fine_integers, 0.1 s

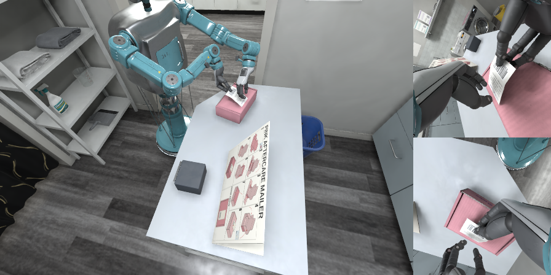R 540 -21 124, 91 -23 -33, -33 4 -94, 0, tips 16 41 124, 19 51 125, 4 51 124. L 621 -11 125, 24 -2 -97, 1 100 -2, 26, tips 15 -27 124, 21 -67 126, 4 -68 126. Base. Camera 906 -770 833, -36 47 -81, 85 52 -8
53993,-2097,12414,-13346,16463,-11994,0,1625,4119,12395,1938,5056,12539,415,5128,12404,62121,-1053,12453,135,28956,-292,2577,1517,-2664,12403,2117,-6719,12575,426,-6763,12553,0,0,0

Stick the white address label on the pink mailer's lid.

53975,-2012,11663,-13466,16452,-11900,10,1773,6582,11215,1961,3340,11719,463,4648,12142,61972,-2115,11166,130,28940,-299,2593,1533,-2648,12406,2118,-6768,12604,429,-6763,12577,7,-12,0
